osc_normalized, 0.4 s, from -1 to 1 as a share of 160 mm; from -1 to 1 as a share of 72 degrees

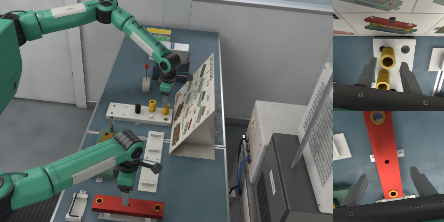R 643 -268 134, 0 -1 -100, 0 -100 1, 78. L 722 282 91, 1 1 -100, -17 -99 -1, 43. Base. Camera 766 -979 1070, -2 77 -63, 99 9 7

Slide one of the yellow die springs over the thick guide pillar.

[0.000, 0.000, 0.000, 0.000, 0.000, 0.000, -0.42, 0.004, 0.002, -0.131, 0.000, 0.000, 0.000, 0.21, 0.000, 0.000, 0.000]
